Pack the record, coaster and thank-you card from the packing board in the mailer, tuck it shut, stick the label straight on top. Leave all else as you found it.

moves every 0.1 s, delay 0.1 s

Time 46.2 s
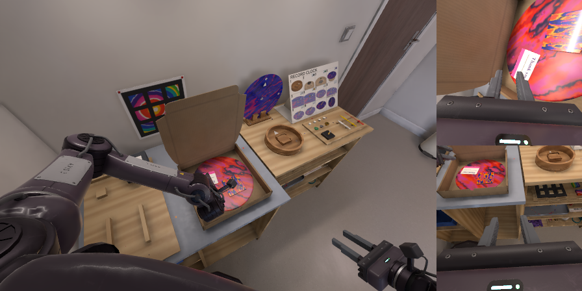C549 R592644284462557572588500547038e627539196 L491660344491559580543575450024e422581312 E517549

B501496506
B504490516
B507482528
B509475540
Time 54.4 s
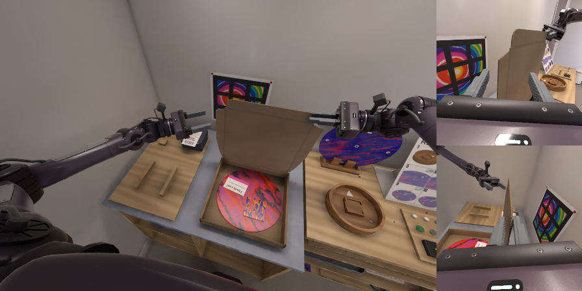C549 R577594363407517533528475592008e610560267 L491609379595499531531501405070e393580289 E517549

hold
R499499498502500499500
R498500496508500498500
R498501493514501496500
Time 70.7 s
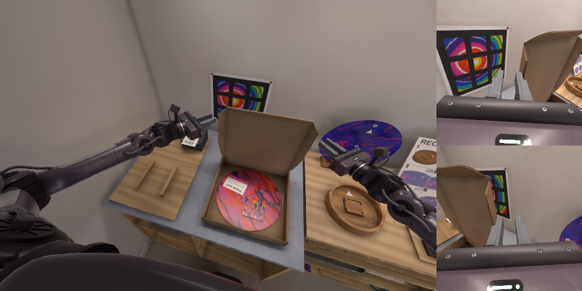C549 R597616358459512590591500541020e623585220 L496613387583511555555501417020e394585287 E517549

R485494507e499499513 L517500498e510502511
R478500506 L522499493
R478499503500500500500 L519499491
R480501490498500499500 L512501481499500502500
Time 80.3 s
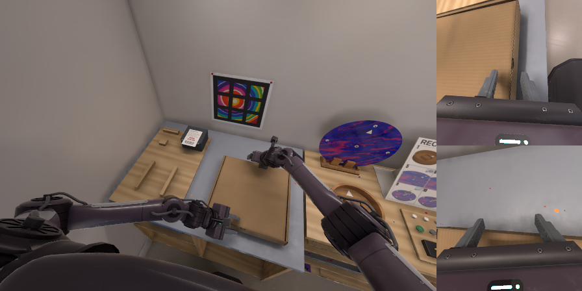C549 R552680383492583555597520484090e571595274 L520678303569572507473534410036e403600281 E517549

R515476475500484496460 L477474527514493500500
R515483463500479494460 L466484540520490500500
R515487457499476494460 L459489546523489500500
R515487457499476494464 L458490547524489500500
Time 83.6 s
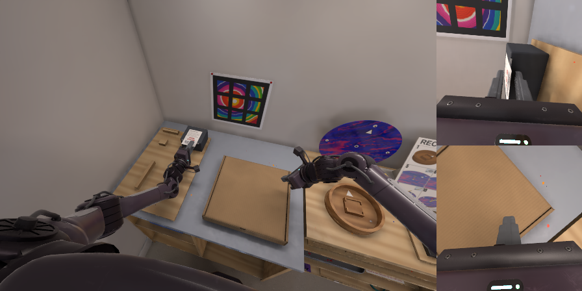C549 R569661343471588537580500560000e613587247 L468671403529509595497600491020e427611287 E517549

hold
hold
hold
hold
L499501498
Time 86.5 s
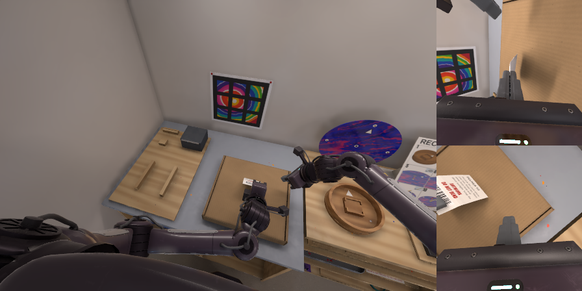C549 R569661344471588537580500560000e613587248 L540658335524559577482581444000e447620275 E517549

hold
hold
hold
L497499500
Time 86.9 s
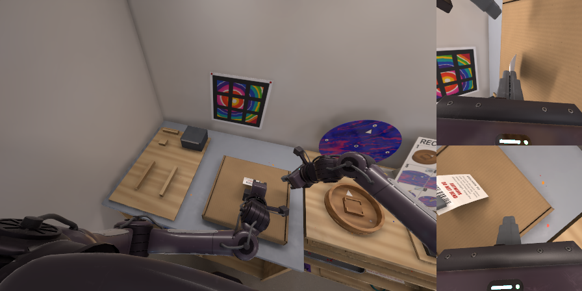C549 R569661344471588537580501560000e613587248 L540658335524559577482581444000e446620276 E517549

hold
hold
hold
R495501500 L498506498
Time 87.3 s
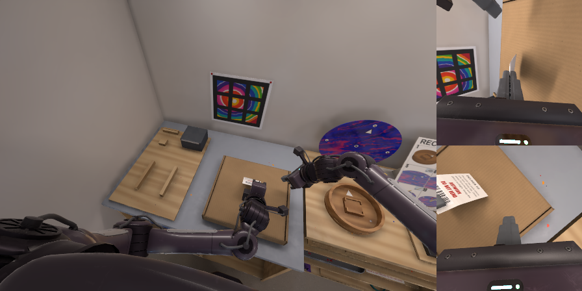C549 R569661344471588537580501560000e613587248 L540658335524559577482581444000e446620276 E517549

R489503502 L498513497
R482506504 L497516495501500500500
R476508506 L497516494
R471511507e485506515 L497515492502500499500
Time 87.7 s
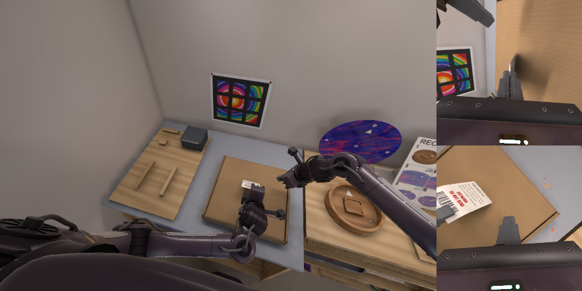C549 R563663345471588537580501560000e610588250 L539664334524558578482581444000e446621274 E517549

R468512508e483506517 L497514492
R469512507 L497512492502500499500
R472513506 L497512494
R476513505 L498511495501500499500
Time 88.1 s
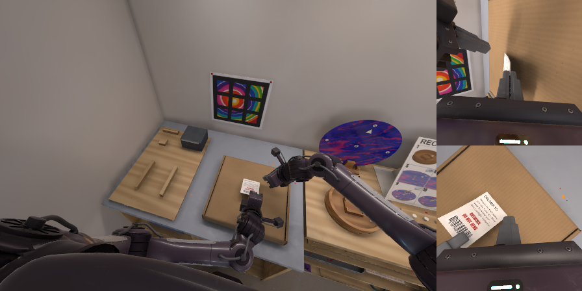C549 R550669349471588537580501560000e604591256 L539670331525556579483583447000e446622271 E517549

R479512505 L498510496
R481511504 L498509496501500500500
R483510503 L498508497
R489511501 L499504498
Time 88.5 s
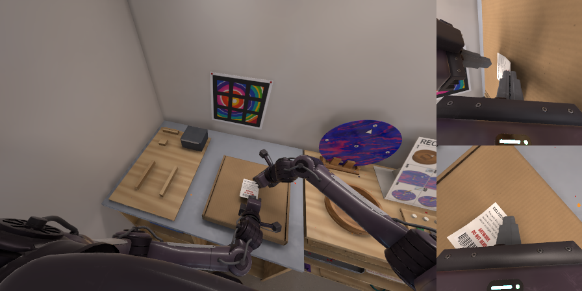C549 R542674351471588537580500561000e597595260 L538675329525555580484584448000e446622269 E517549

R496511500
R499510499
R500508499
R500504499
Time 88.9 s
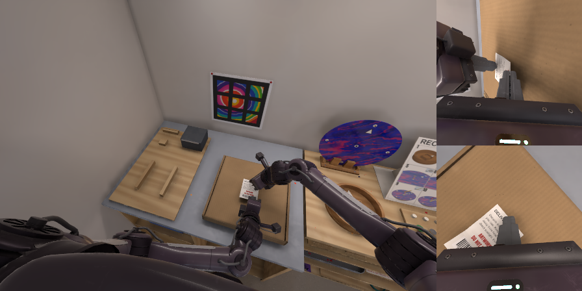C549 R540679352471588537580500561000e593596261 L538676329525555580483584448000e446622269 E517549

hold
R500503499500500499500
hold
hold
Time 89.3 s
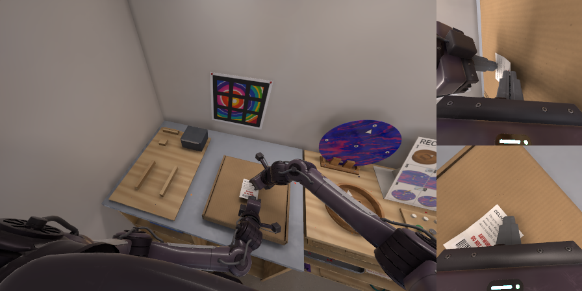C549 R540679352471588538580500561000e593597261 L538676330525555580484584448000e446622270 E517549

L499500499500500500514
hold
hold
hold
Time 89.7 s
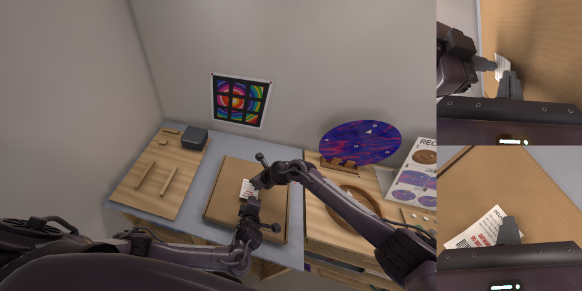C549 R540679352471588538580500561000e593597261 L538676330525555580484584448000e446622270 E517549

hold
hold
L499498499
L497494494
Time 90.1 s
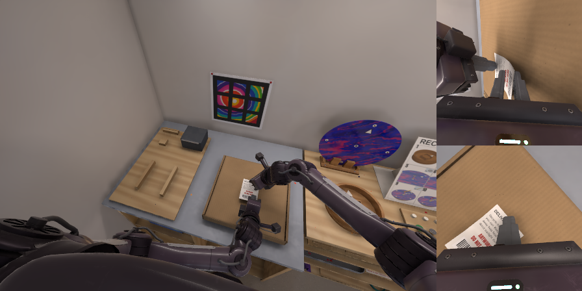C549 R540679352471588538580500561000e593597262 L538676330525555580483584448014e446622270 E517549

L493491487500501500500
L484491485499505500500e475496504
L474492487497509501500
L465495492496513502500
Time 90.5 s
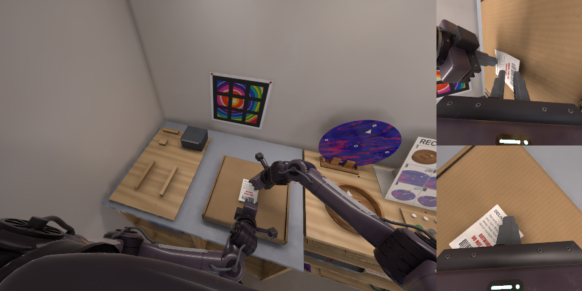C549 R540679352471588538580500561000e593597262 L531672324530557577479582447014e435621271 E517549

L462499495496515502500
L470506496496513501500
L481514497497508501500
L492516498499504501500
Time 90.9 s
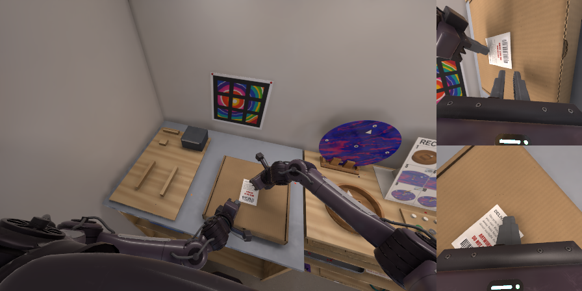C549 R541679352472588538580500561000e594597262 L520674322541561567468579448014e417614273 E517549

R500503498 L498514500
R498504493 L500508500
R496504487 L500504500
R495505481 L500504500500500500500
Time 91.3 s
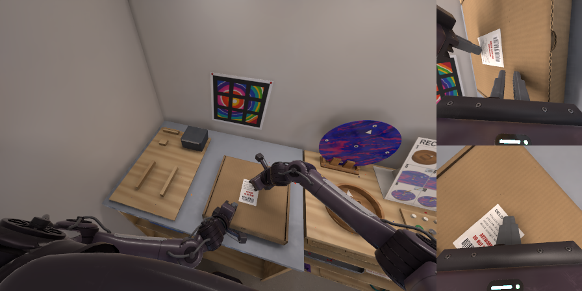C549 R540679351472588538580499560000e594597261 L519678322542561566467579448013e415613273 E517549

R494505479
R494505477
R493505477
R494505477
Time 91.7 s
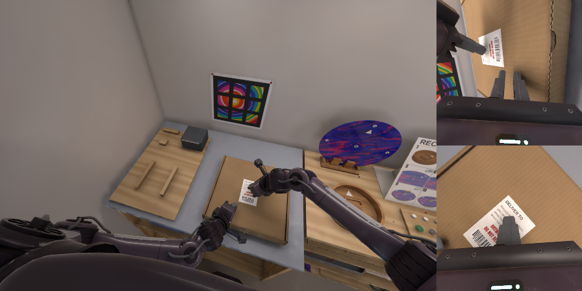C549 R538679344472588539580499560000e597599256 L519678322543561567467579448013e415613273 E517549

R494504479
R494504478
R493504479
R494504478e505500494
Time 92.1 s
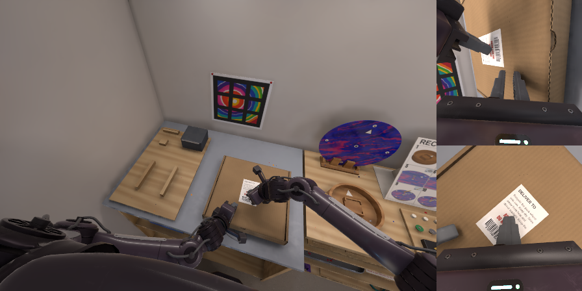C549 R535680336472588539580499560000e600600251 L518678322543561567467579448013e415613273 E517549

R494504479
R495504481
R496503484 L500502501
R497494488 L500494501
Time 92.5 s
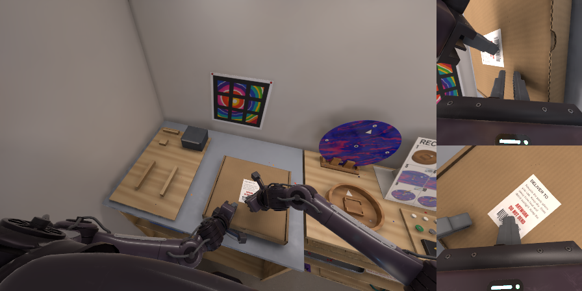C549 R533680330472588539580499560000e602600248 L519678322543561566467579448013e415613273 E517549

R498485493 L500485501
R500479499 L501480500
R500482499 L500482499
R500490499 L500489499
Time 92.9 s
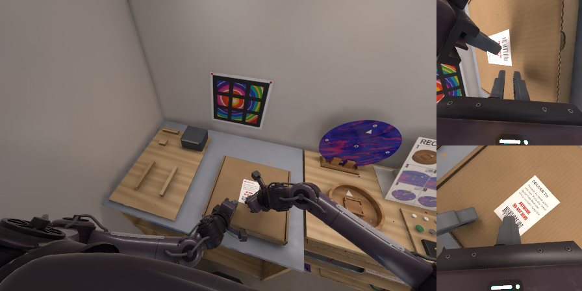C549 R533673328472588538580500561000e604599247 L518671322542562566467579448014e413611273 E517549

R500496499 L500496499
L500499499
hold
hold
hold
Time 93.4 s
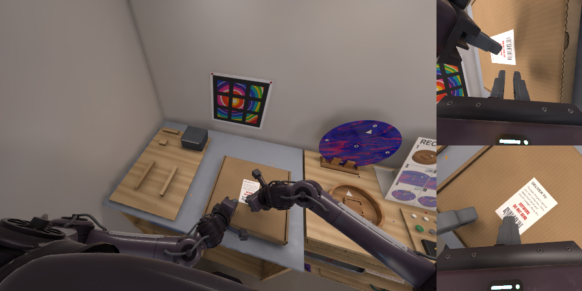C549 R533672328472588537580500561000e604598247 L518670322542562566467579448014e413611274 E517549

L500500498
hold
L501500499
hold
L500500499
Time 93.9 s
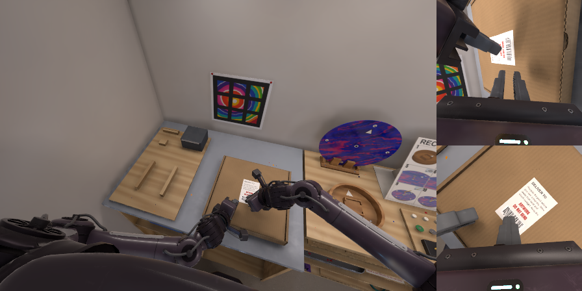C549 R533672328472588537580500561000e604598247 L519670322542562566467579448014e413611273 E517549

hold
R503498497501500501540 L495498498500500500540
R509495492501500501540 L488495497499500499540
R518491484502501501540 L477490496498499497540
R527486476504502503540 L464485495497499495540
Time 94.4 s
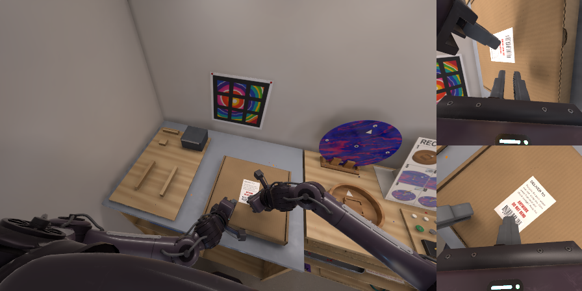C549 R535671326471588538580500561000e606598245 L516669321543562566467579447014e410610273 E517549

R535483469505502503540 L454482493496499494540e456460502
R540481466505503503540 L450479493495498493530
R541481466505503504540 L451480493495498494500
R541480466505502504532e525457452 L456482494496499494500
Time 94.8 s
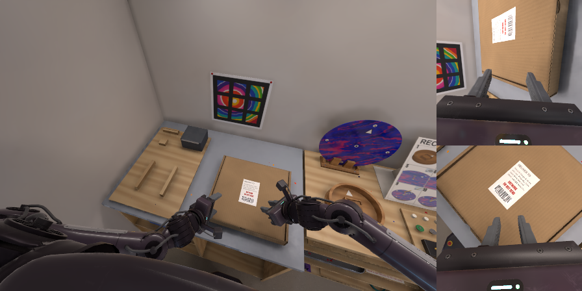C549 R549664314469584545582499557038e620589227 L497662319547562563476578442069e392593273 E517549

R539481468505502504500e519453457 L465486496497499495500
R535484471505502503500 L477491497
R528488477504502503500 L488495498499500499500
R518491485
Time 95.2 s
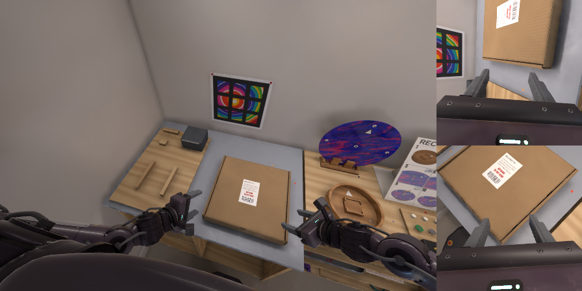C549 R566656301466578552584500555070e628570207 L482656318550562561482576438070e382574273 E517549

R509495492501501501500
hold
R500500499
hold
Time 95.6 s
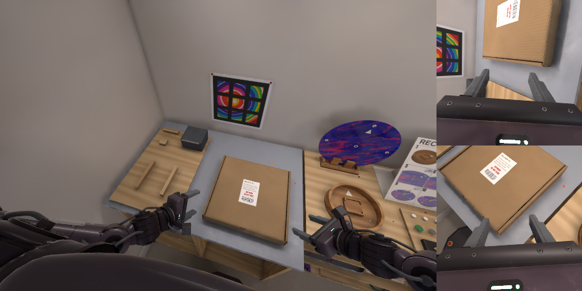C549 R572654297466576554585500553070e629562202 L481656318550562560482576437070e381572273 E517549

hold
hold
hold
hold
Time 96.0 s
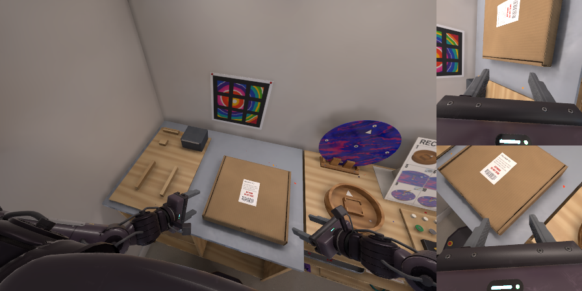C549 R572654297466577554585500553070e629563202 L481656318550562561482576437070e381572273 E517549

hold
hold
hold
hold
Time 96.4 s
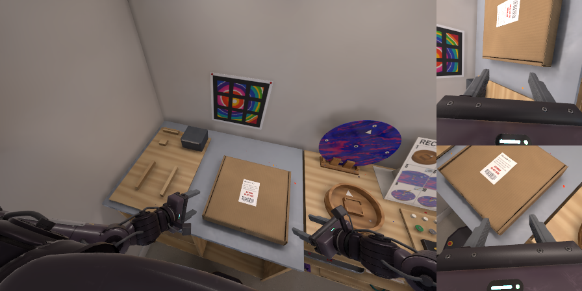C549 R572654297466577554585500553070e629563202 L481656318550562560482576437070e381572273 E517549

done
